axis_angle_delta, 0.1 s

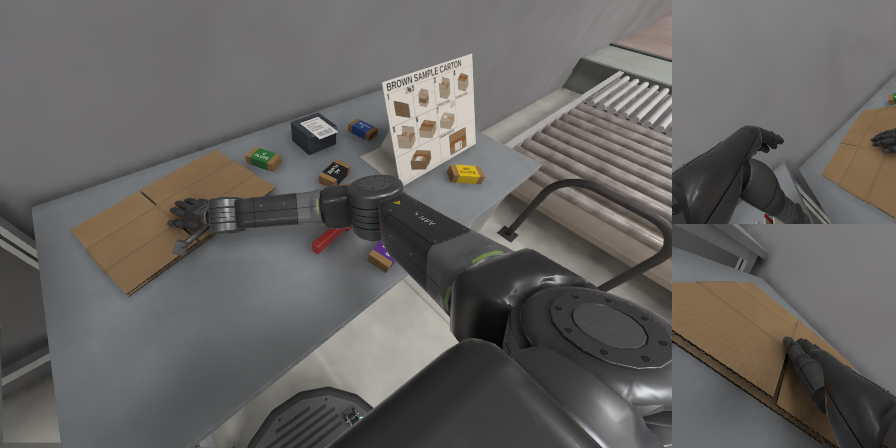R 642 7 -27, 20 8 -98, 90 37 21, 33, tips 56 104 74, 26 146 94, 4 157 97, -18 147 94, -39 121 88. L 517 293 297, 49 -9 -87, -85 15 -50, 96, tips 15 12 123, 21 -106 124, 4 -106 125, -13 -107 122, -28 -104 102. Base. Head -32 46. Camera 104 -42 559, 52 -37 -77, -53 -85 5

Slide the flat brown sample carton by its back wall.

right position: -0.5 -0.3 -0.8; rotation: -0.35 0.94 -0.01 2.4; gripper: 3.0; thumb: 0.0 0.0 0.0; index: 0.1 -0.2 0.3; middle: 0.0 -0.5 0.6; ring: 0.0 -0.3 0.3; little: -0.1 0.2 -0.4
left position: 0.1 0.0 0.0; rotation: -0.57 0.82 -0.07 0.1
base: 0.0 0.0 0.0
head: 0.1 0.0
